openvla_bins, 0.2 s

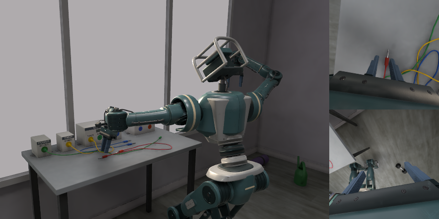R 489 -169 1787, -2 98 21, 87 -8 49, 110. L -326 220 1378, -23 97 -1, -65 -14 75, 30. Base. Camera 562, 2 -98 -21

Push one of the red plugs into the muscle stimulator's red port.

128 128 128 128 128 128 255 130 127 134 126 120 131 70 128 128 128
